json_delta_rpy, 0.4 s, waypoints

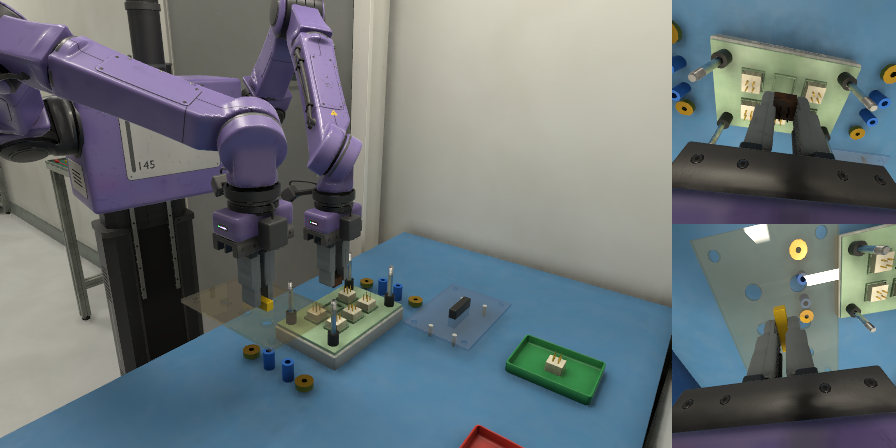R 569 -86 153, 0 0 -100, -15 99 0, 11. L 514 98 99, 0 0 -100, -15 99 0, 23. Base. Camera 1048 -372 457, -70 62 -35, 66 75 1

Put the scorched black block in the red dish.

{"right": {"position": {"x": -0.8, "y": 0.7, "z": 1.0}, "rotation": {"roll": 0.0, "pitch": -0.1, "yaw": 0.5}, "grip": 0.00}, "left": {"position": {"x": -0.1, "y": 0.0, "z": 41.0}, "rotation": {"roll": -0.1, "pitch": 0.2, "yaw": 0.5}, "grip": 0.00}, "base": {"forward": -0.1, "left": 0.0, "turn_left": 0.0}}
